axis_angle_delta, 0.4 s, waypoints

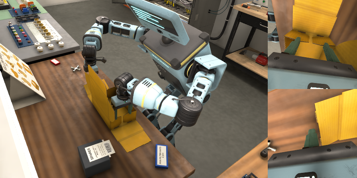R 510 -248 838, 0 0 -100, 0 100 0, 0. L 512 155 884, 2 0 -100, 100 0 2, 73. Base. Camera 904 825 1688, -43 -64 -63, -85 52 5

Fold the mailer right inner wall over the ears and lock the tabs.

right position: 0.1 2.5 0.8; rotation: -0.73 -0.61 0.31 0.1
left position: 0.0 0.1 -1.3; rotation: 0.37 0.92 -0.11 0.9; gripper: 7.4
base: 0.0 0.0 0.0
